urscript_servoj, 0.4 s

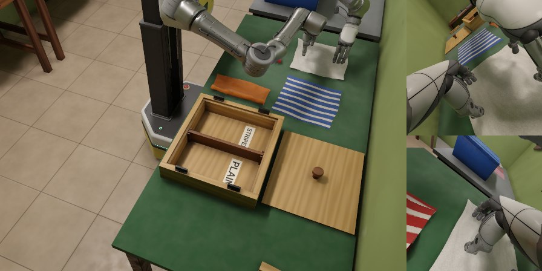R joints 68 26 -63 95 81 -61 -14, 600 111 46, -1 1 -100, -1 100 1, 69, tips 12 8 134, 25 94 135, 6 93 135, -12 94 131. L joints 74 36 -63 61 110 -68 -58, 756 111 47, 0 -1 -100, 0 100 -1, 68, tips 12 -9 134, 25 -93 135, 6 -93 135, -11 -94 131. Torso joints 627. Base. Camera 640 -1365 1064, -22 59 -77, 93 37 1
servoj([1.1840, 0.4486, -1.0976, 1.6617, 1.4122, -1.0584, -0.2488]) # right
rq_move(85) # right
set_thumb([0.012, 0.008, 0.134]) # right
set_index([0.025, 0.094, 0.135]) # right
set_middle([0.006, 0.093, 0.135]) # right
set_ring([-0.012, 0.094, 0.131]) # right
servoj([1.2862, 0.6258, -1.0947, 1.0642, 1.9240, -1.1923, -1.0184]) # left
rq_move(87) # left
set_thumb([0.012, -0.009, 0.134]) # left
set_index([0.025, -0.093, 0.135]) # left
set_middle([0.006, -0.093, 0.135]) # left
set_ring([-0.011, -0.094, 0.131]) # left
set_torso([0.627])
set_base([0.000, 0.000, 0.0000])

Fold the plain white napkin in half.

servoj([1.1542, 0.4358, -1.1166, 1.6431, 1.3858, -1.0338, -0.2684]) # right
rq_move(84) # right
set_ring([-0.012, 0.095, 0.131]) # right
servoj([1.2692, 0.6079, -1.1187, 1.0382, 1.9287, -1.1617, -1.0499]) # left
set_thumb([0.011, -0.009, 0.134]) # left
set_middle([0.006, -0.094, 0.135]) # left
set_base([0.000, 0.000, 0.0001])
